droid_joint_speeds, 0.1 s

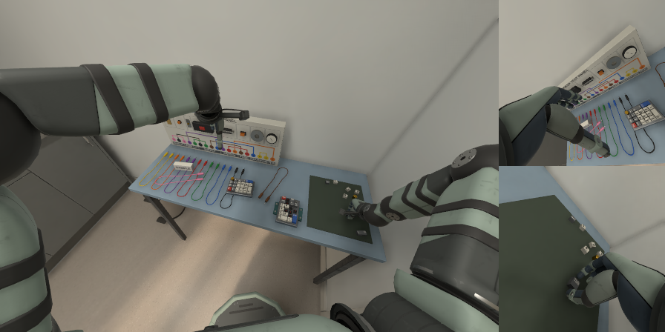R joints 126 44 -19 110 -4 30 -17, 414 -483 18, 1 0 -100, 84 -54 0, 14, tips 12 21 105, 13 58 105, 6 36 62, -8 34 55. L joints 147 -1 43 85 44 -24 -3, 571 26 361, 0 0 -100, -100 0 0, 81, tips 13 10 103, 18 -89 104, 3 -89 105, -11 -90 102. Torso joints 771. Base. Camera 134 -13 684, 67 -9 -73, -13 -99 0

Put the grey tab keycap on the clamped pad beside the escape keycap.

[0.00, 0.00, 0.00, 0.00, 0.00, 0.00, 0.00, 0.93, 0.000, 0.000, 0.000, 0.000, 0.000, 0.000, 0.000, 0.000, 0.000, 0.000, 0.000, 0.000, 0.00, 0.00, 0.00, 0.00, 0.00, 0.00, 0.00, 0.00, 0.000, 0.000, 0.000, 0.000, 0.000, 0.000, 0.000, 0.000, 0.000, 0.000, 0.000, 0.000, 0.000, 0.000, 0.000, 0.00]
